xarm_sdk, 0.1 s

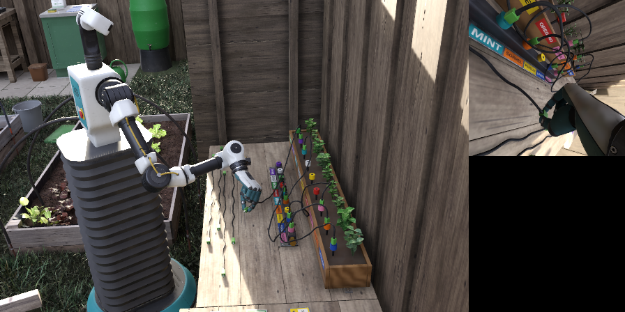R 317 -578 65, -46 -24 -86, 46 -89 0, 0, tips 15 35 123, 16 57 125, 7 44 69, -10 40 61, -21 40 55. Base. Camera -424 -1849 1066, 43 77 -47, 86 -51 -6
arm.set_servo_cartesian([316.7, -577.7, 64.7, 179.7, 31.2, 27.3])
arm.set_gripper_position(4)
arm.move_thumb(15.3, 35.0, 123.4)
arm.move_index(16.0, 56.8, 124.9)
arm.move_middle(6.5, 44.1, 68.6)
arm.move_ring(-10.0, 40.0, 60.6)
arm.move_little(-21.3, 39.6, 54.9)
base.move(0.0, 0.0, 0.0)

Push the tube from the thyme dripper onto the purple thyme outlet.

arm.set_servo_cartesian([346.7, -555.2, 100.3, 179.0, 25.5, 25.4])
arm.set_gripper_position(0)
arm.move_thumb(18.2, 60.2, 112.2)
arm.move_index(21.3, 31.6, 112.8)
arm.move_middle(6.5, 44.1, 66.5)
arm.move_ring(-10.0, 40.0, 58.5)
arm.move_little(-21.0, 40.6, 53.6)
